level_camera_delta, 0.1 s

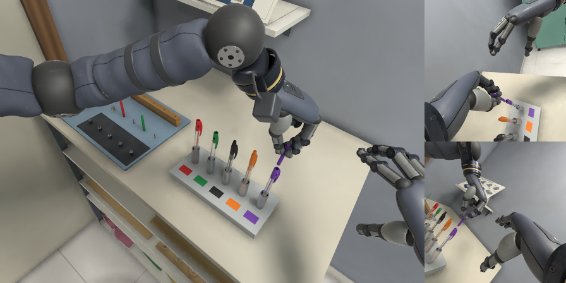R 258 313 209, -5 68 73, -5 -73 68, 96, tips 15 -12 123, 21 106 124, 4 106 125, -13 107 122, -28 104 102. L 153 323 299, 5 100 1, -99 5 -12, 0, tips 15 -42 124, 24 -55 126, 6 -55 125, -9 -40 65, -22 -39 58. Base. Camera 553, 6 72 69, 100 -8 0

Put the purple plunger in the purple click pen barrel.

R499500500500500500500t500500500i500500500m500500500r500500500l500500500 L496511499498500494500t500498500i499501499m500500500r500500501l501500500 B500500500
